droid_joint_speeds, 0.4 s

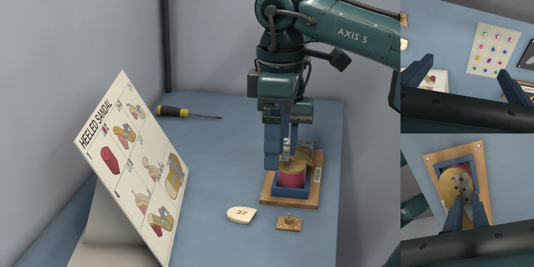R joints 94 15 -94 104 -87 86 -2, 378 11 104, 0 0 -100, 100 2 0, 16. L joints 2 113 16 100 117 -103 16, 349 449 307, 0 0 -100, 0 100 0, 110. Torso joints 378. Base. Camera 252 1291 683, 23 -89 -39, -97 -24 -2

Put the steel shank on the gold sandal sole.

[-0.02, 0.02, -0.02, 0.08, -0.03, -0.02, 0.04, 1.00, 0.00, 0.00, 0.00, 0.00, 0.00, 0.00, 0.00, 0.00, 0.000, 0.000, 0.000, 0.000]
